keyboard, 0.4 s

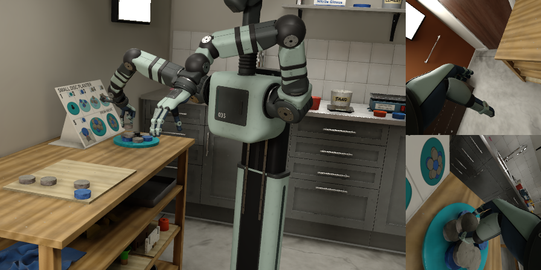R -344 465 2122, 1 100 -1, 53 0 85, 31, tips 12 10 105, 12 68 105, 5 38 53, -8 36 47. L -84 271 1189, 0 100 0, 68 0 74, 81, tips 13 10 103, 18 -89 104, 3 -89 105, -11 -90 102. Base. Camera 549, 1 23 97, 100 -6 0

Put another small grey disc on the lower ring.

R> d1 f23 w4 x15
